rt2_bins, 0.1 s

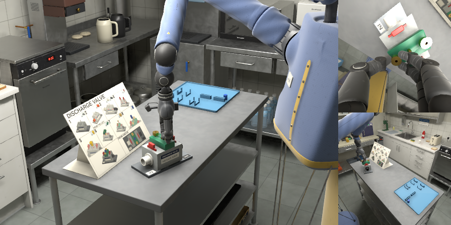R 577 -271 144, -3 -2 -100, -4 -100 2, 14, tips 0 -18 177, 15 18 177, -15 19 178. Base. Camera 775 1456 1025, -11 -91 -40, -99 13 -2

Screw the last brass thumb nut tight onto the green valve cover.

0 129 127 128 128 128 99 255 128 129 127 128 127 128 128 128 128 128 128 128
